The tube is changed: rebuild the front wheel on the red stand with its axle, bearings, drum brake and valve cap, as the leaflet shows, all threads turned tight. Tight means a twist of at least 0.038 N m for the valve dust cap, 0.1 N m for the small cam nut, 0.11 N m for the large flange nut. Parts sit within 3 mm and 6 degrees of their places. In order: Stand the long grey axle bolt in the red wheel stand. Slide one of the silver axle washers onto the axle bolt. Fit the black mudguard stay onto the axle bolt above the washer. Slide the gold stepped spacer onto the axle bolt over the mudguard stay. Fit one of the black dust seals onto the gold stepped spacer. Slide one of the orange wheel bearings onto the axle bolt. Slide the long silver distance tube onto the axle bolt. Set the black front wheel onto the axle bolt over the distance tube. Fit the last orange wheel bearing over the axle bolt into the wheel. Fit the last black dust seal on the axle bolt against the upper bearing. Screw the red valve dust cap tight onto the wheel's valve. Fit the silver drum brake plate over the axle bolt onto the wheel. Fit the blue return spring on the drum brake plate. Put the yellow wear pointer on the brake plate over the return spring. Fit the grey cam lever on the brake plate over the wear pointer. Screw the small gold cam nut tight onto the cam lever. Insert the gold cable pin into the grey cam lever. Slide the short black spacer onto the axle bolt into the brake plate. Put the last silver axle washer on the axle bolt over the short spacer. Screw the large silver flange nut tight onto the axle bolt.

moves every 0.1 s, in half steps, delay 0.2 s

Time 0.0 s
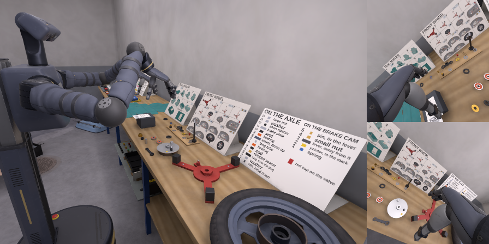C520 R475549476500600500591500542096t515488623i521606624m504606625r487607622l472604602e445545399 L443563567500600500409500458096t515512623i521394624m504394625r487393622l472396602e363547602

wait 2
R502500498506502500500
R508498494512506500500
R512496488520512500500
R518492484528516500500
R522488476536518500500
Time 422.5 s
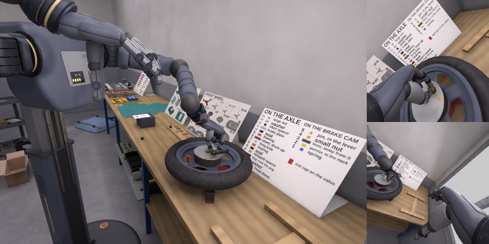C520 R474515346525597507593474527096t515489624i521603625m504605626r487605622l472603603e374502299 L534593432500600500403500474000t508462624i523445626m507456569r490459562l478459555e496520501

L500502502i504498499
Lt500505500i499495500
Lt507506500i493493500
Lt511506500i489494500
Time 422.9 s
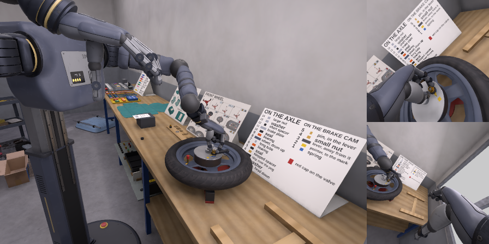C520 R474515346525597507593474527096t515489624i521603625m504605626r487605622l472603603e374502299 L535593432500600500403500474000t503464623i528444625m507456569r490459562l478459555e496520501

Lt511503500i491498500
Lt506498500i495503500
Lt503491499i500509499
Lt501488497i502512497
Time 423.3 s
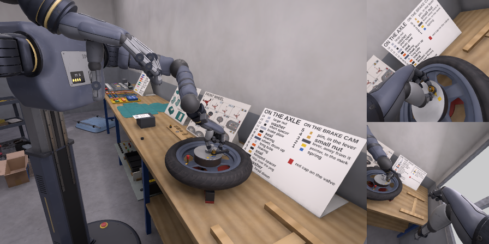C520 R474515346525597507593474527096t515489624i521603625m504605626r487605622l472603603e374502299 L534593432500600500403500474007t515469624i516439625m507456569r490459562l478459555e496520501

Lt498489497i502511497
hold
Li502511497
Lt499489497
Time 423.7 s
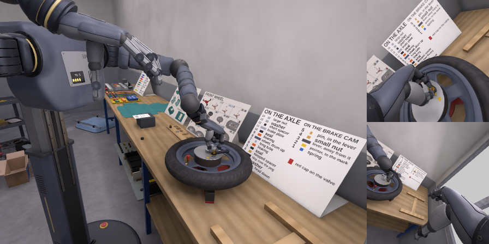C520 R474515346525597507593474527096t515489624i521603625m504605626r487605622l472603603e374502299 L534593432500600500403500474002t515466624i516442625m507456569r490459562l478459555e496520501

Lt499488497i503511496
Lt498487497i503511496
Li503511496
Lt501487498i502511497
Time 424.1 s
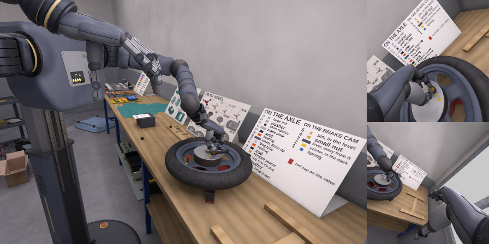C520 R474515346525597507593474527096t515489624i521603625m504605626r487605622l472603603e374502299 L534593432500600500403500474001t512466624i519443625m507456569r490459562l478459555e496520501

Lt502488498
Lt497498500i502502500
Lt495500499i504499499
Lt495501499i504498499
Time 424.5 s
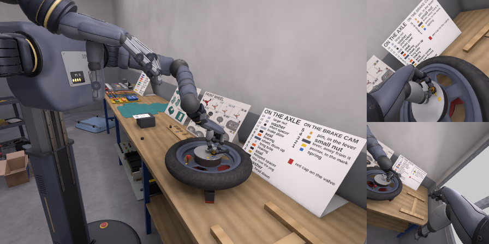C520 R474515346525597507593474527096t515489624i521603625m504605626r487605622l472603603e374502299 L534593432500600500403500474000t508462624i524445626m507456569r490459562l478459555e496520501

Lt499503500i501496500
Lt505506500i496494500
Lt510507500i491494500
Lt511505500i489496500
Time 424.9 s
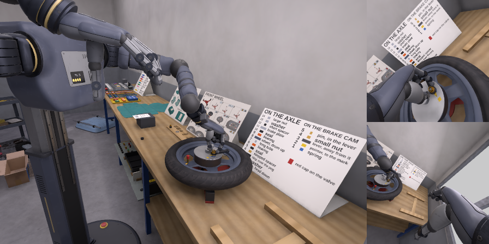C520 R474515346525597507593474527096t515489624i521603625m504605626r487605622l472603603e374502299 L535593432500600500403500474001t504465624i527442625m507456569r490459562l478459555e496520501

Lt507500500i493501500
Lt504494499i498507499
Lt501489498i501512498
Lt501488497i502512497
